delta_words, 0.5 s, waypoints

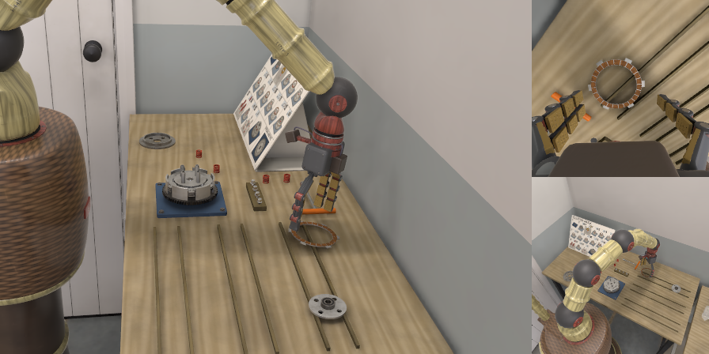R 135 676 1194, -11 99 -1, -52 -7 -85, 126. Base. Camera 1544, 3 44 90, 100 -6 0

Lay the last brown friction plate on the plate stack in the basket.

R right 13 down 1 near 4 ccw 2 B500500500
